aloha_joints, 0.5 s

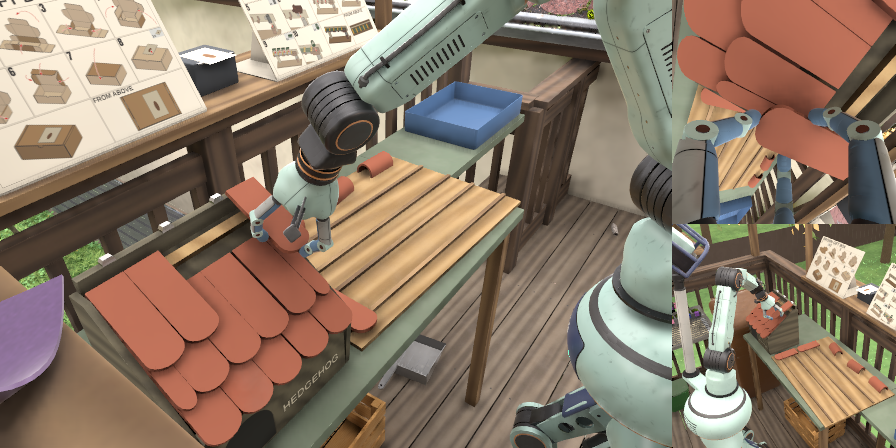R joints -28 16 104 -37 38 71, 514 188 267, 44 -12 -89, 85 -25 46, 62, tips 0 -37 146, 34 20 146, -34 20 146. Torso joints 275. Base. Camera 166 743 728, 36 -74 -57, -91 -40 -4
[-0.496, 0.286, 1.812, -0.650, 0.667, 1.234, 0.43, 0.000, -0.037, 0.146, 0.034, 0.020, 0.146, -0.034, 0.020, 0.146, 0.275, 0.000, 0.000, 0.000]

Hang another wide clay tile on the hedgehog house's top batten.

[-0.509, 0.326, 1.803, -0.691, 0.638, 1.284, 0.33, 0.000, -0.025, 0.142, 0.012, 0.012, 0.139, -0.013, 0.013, 0.140, 0.276, 0.000, 0.000, 0.000]
